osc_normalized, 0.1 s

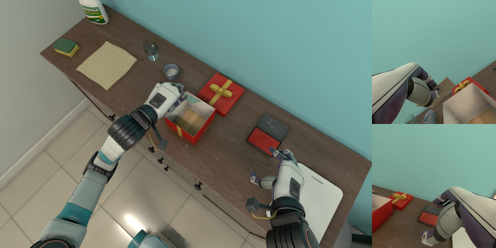R 582 -62 984, 24 49 -84, 97 -6 24, 70, tips 15 5 122, 21 90 123, 4 90 123, -13 90 119, -28 91 104. L 611 247 976, 60 1 -80, -80 -2 -60, 0, tips 15 -43 122, 21 -54 121, 4 -53 122, -13 -51 119, -28 -52 107. Camera 376 10 1552, 27 27 -92, 62 -78 -5

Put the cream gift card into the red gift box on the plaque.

[0.000, 0.000, 0.000, 0.000, 0.000, 0.000, -0.50, 0.000, 0.000, 0.000, 0.000, 0.000, 0.000, 0.000, 0.000, 0.000, 0.000, 0.000, 0.000, 0.000, 0.000, 0.000, -0.001, -0.068, 0.003, 0.005, 0.031, 0.009, 1.00, 0.000, 0.000, 0.000, 0.000, 0.000, 0.000, 0.000, 0.000, 0.000, 0.000, 0.000, 0.000, 0.000, 0.000, 0.000]
